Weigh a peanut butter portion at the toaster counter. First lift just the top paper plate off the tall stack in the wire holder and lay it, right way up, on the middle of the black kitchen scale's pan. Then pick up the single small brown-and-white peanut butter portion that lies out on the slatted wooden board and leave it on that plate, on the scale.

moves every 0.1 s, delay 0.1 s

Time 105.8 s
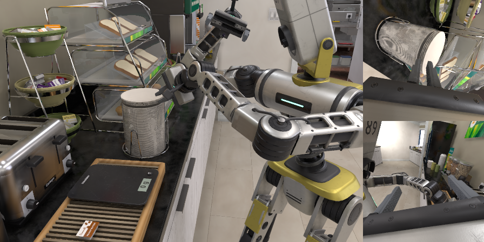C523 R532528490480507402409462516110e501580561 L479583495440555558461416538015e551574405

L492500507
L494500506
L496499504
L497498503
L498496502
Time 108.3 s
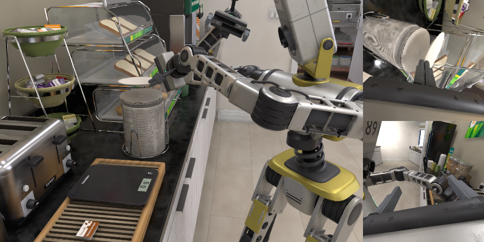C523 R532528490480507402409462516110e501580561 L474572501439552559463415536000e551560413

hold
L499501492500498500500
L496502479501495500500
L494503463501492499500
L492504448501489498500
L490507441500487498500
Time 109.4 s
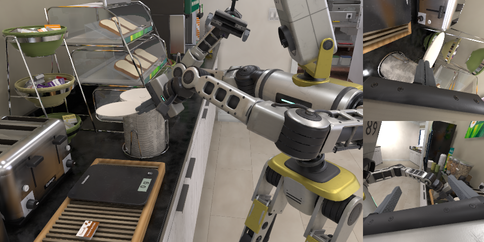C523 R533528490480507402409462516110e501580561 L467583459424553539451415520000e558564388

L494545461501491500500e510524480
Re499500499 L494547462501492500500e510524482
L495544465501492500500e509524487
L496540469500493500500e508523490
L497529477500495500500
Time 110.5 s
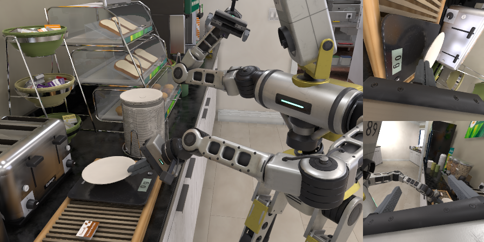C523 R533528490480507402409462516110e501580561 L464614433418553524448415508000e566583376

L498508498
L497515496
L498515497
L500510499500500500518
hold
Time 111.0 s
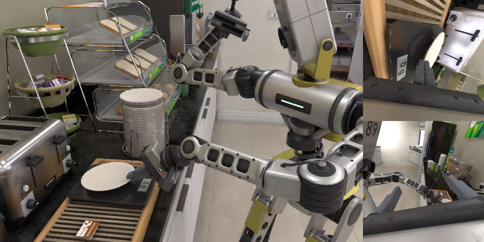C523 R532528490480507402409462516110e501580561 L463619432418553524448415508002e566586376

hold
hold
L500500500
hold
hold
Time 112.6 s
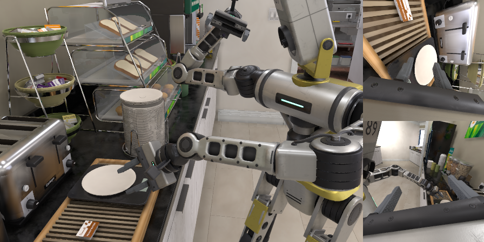C523 R533528490480507402409462516110e501580561 L461612417421558519461428557046e568570373

L481502472472518502500
L481505472472518502508
L481508473472519502500
L481508473473519501507
L483507475476518501500
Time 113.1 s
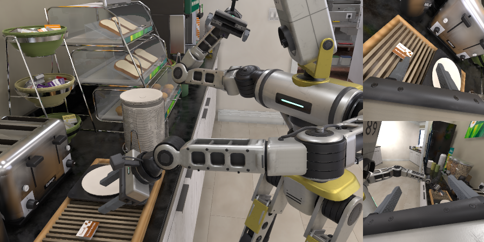C523 R533528490480507402409462516110e501580561 L451613401424563514490467594063e563571379

L486505479479515501500
L490504484485511501500
L494503490491507500500
L497502495495503500500
L499500499498501501503
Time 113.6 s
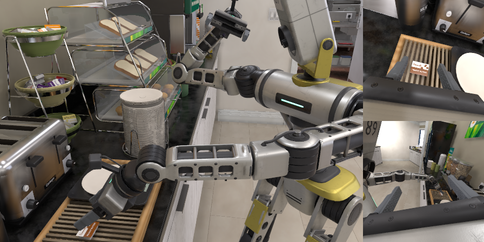C523 R532528490480507402409462516110e501580561 L444616391427567512514498599070e557576390

hold
hold
hold
hold
L499508500
L499516501
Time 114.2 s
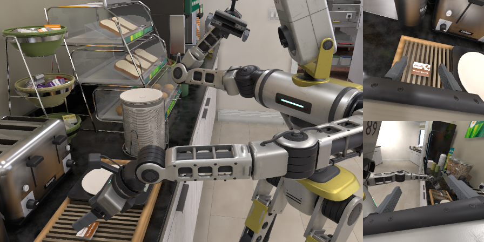C523 R533528490480507402409462516110e501580561 L444616391426567511515500599073e557577390

L499521502
L499520500
L500515500
L500508501
hold
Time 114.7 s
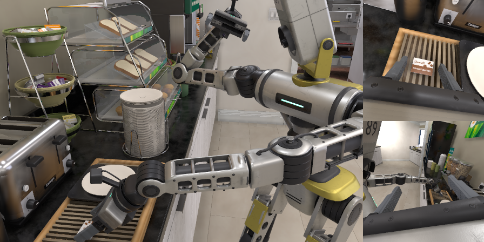C523 R532528490480507402409462516110e501580561 L444625392426567511515500599073e556582392

hold
L500500500500500500465
hold
hold
hold
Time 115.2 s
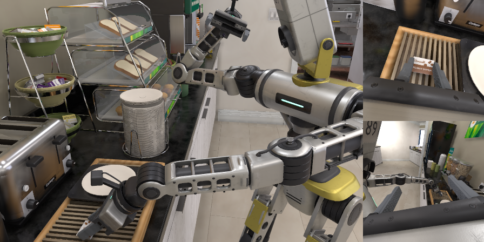C523 R533528490480507402409462516110e501580561 L444626392426567511515500599043e556582392

L500498500
L500489500500500500494
L500479500
L500474500
L500475500
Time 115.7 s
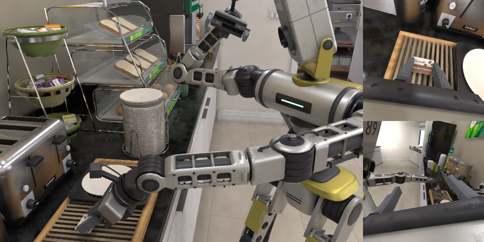C523 R533528490480507402409462516110e501580561 L444620392426567511515500599043e556580391

L500485500
hold
L500500500
hold
L500500501
L501500511500501500500
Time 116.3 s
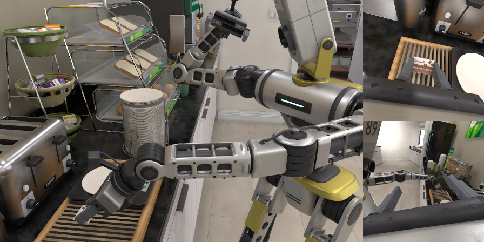C523 R533528490480507402409462516110e501580561 L444615392426567511515500599043e556576390

L501500524
L502499539500502500500
L504498552500503500500
L505499557500504500500
L504499557500504499500
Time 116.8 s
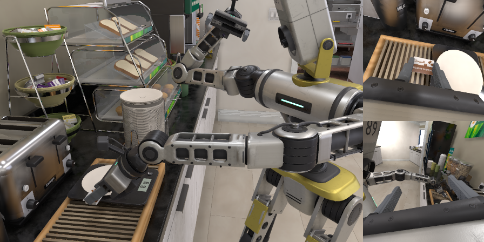C523 R533528490480507402409462516110e501580561 L445615411427567514519500598043e556573390

L504500555500503499500
L504502550500503500500
L503510534
L501516518
L500516506500501500500
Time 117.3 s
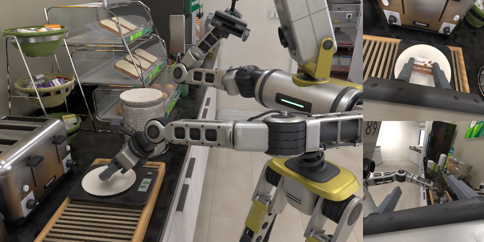C523 R533528490480507402409462516110e501580561 L446617435428567517524500597043e553570398

L500511501500501500517
hold
hold
hold
hold
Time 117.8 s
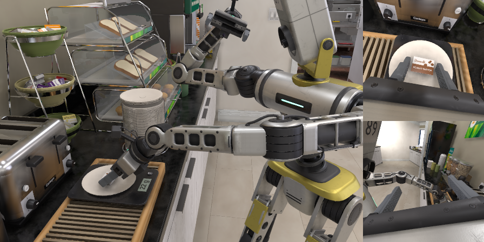C523 R533528490480507402409462516110e501580561 L446621436428567518525500597060e553573400

hold
L502486500500500501505
L504470499501500502530
L510455497501500505500
L516450496502500507510e515462476
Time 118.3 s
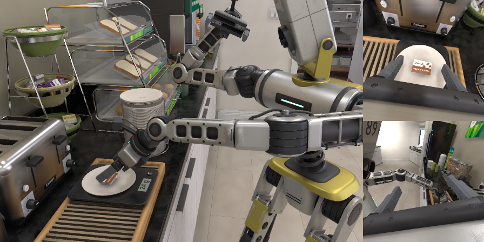C523 R532528490480507402409462516110e501580561 L448612436426565519525500597090e554569397

L515459496502500506500e515469480
L510474498501500503500
L504488500
L501496500500500501500
hold
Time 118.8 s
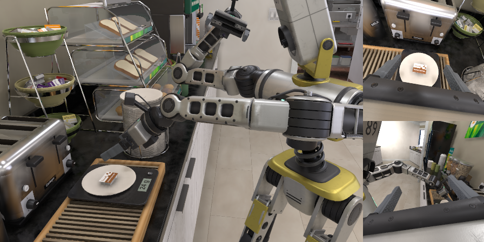C523 R532528490480507402409462516110e501580561 L453597434422559519524500597100e560556389

hold
hold
hold
L500500500
hold
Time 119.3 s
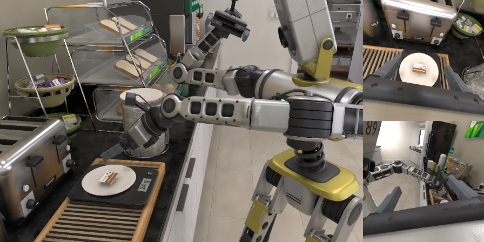C523 R533528490480507402409462516110e501580561 L453597434421559519524501597100e560556389

hold
hold
hold
hold
hold
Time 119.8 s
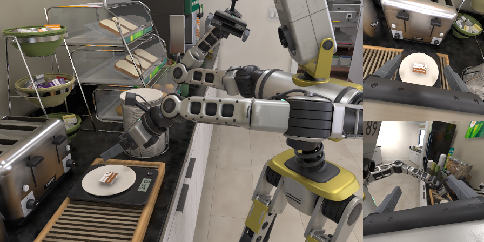C523 R533528490480507402409462516110e501580561 L453597434421559519524501597100e560556389

done
